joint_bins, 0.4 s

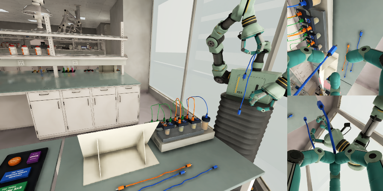R joints 141 6 -98 56 -67 123 91, 395 60 646, -14 39 -91, -30 86 42, 0, tips 0 -9 133, 6 4 133, -6 3 133. L joints 77 40 -41 123 -122 120 150, 425 112 380, 18 -51 -84, -28 79 -54, 40, tips 0 28 133, 24 -14 133, -25 -14 133. Torso joints 417. Base. Camera 1328 266 658, -61 -72 -33, -77 64 4

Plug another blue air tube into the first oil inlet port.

128 128 128 128 128 128 128 23 128 128 128 128 128 128 128 128 128 128 128 128 128 128 128 128 72 128 128 128 128 128 128 128 128 128 128 128 128 128
